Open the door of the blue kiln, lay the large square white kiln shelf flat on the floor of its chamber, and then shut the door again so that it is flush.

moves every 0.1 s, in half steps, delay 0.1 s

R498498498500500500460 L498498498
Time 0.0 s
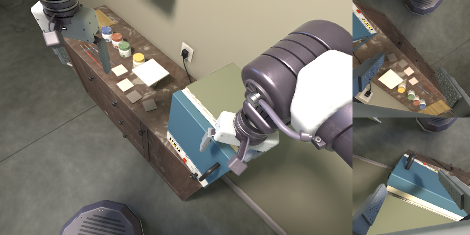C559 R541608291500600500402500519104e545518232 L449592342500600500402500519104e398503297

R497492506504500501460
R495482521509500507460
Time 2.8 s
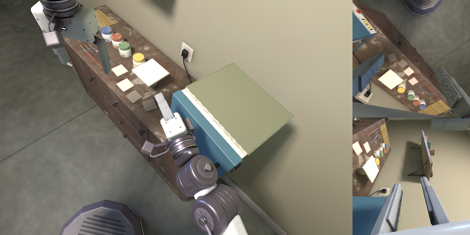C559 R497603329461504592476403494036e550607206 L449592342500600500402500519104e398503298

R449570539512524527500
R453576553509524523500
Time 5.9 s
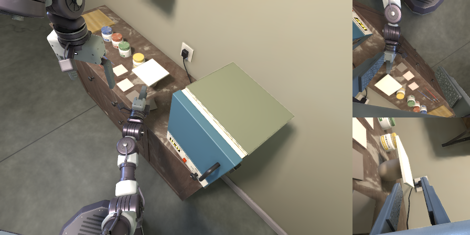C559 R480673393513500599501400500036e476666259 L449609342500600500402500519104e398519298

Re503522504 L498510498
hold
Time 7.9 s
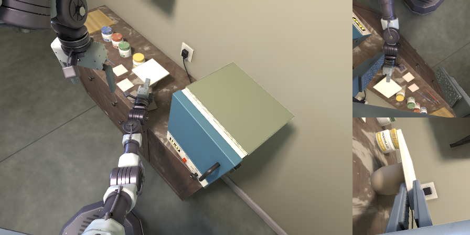C559 R482677413512500599500400500010e475658281 L449612342500600500402500519104e398523297

R496462488 L519506475487494494460
R491450461502498500500 L533512459481488492460
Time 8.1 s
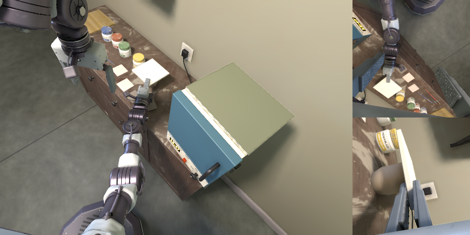C559 R482677413512501599500400501009e475659280 L449612341501600498402501518102e398524298

R482452426506494499500 L541514446474486489460
R476472398506494499500e520554407 L548516439470482488460
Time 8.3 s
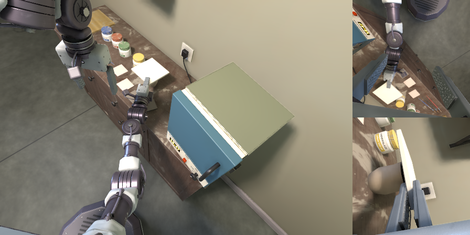C559 R481673411512503599501400503009e476662276 L453614338503600492401505515086e397525300

R474486393508494499500 L551516441468482486460
R474500393506494499500 L553520443466482486463
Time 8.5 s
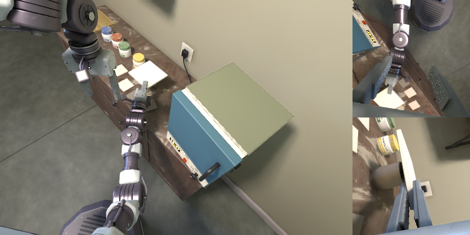C559 R480671403510503599501400503009e478668265 L456615334507599484401509510073e397529304

R476504392506494499500 L553520445466482484500
R474506393506494499500 L553518447468480484500
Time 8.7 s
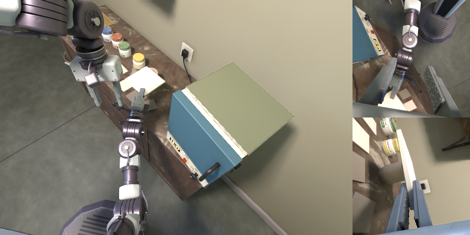C559 R477671389507503600500400502009e479673254 L464618326514595471401515500050e396534309

R473506389506494499500 L553518447468480484500
R475506390 L553518447470480486500
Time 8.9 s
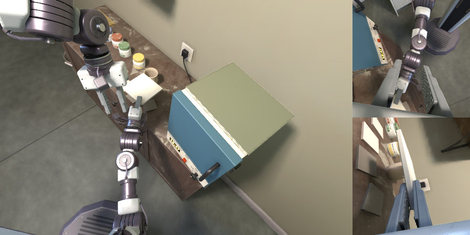C559 R475672381506502600500400502009e479676243 L468619322520591463402519493037e394540314

R477510390e501508401 L556518448470480486500
R477512390 L556518452470480484500
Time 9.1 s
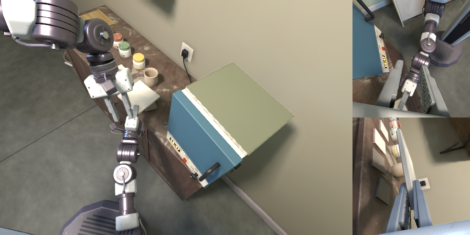C559 R472673369504502600500400502009e479677232 L474621317527585455404522484031e393547319

R480514392504502499500 L556518454468478484500
R480516392504504499500 L555518456468478484500
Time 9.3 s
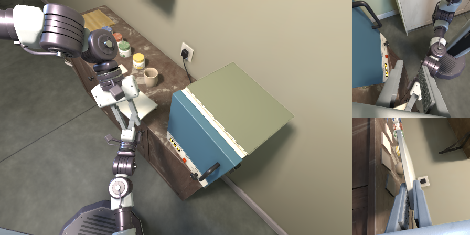C559 R470675358504502600500400502009e479678221 L480623312534579449406524475031e392555323

R482518391504506499500 L555518456470478484500
R488518391504506499500 L555518458470478486500
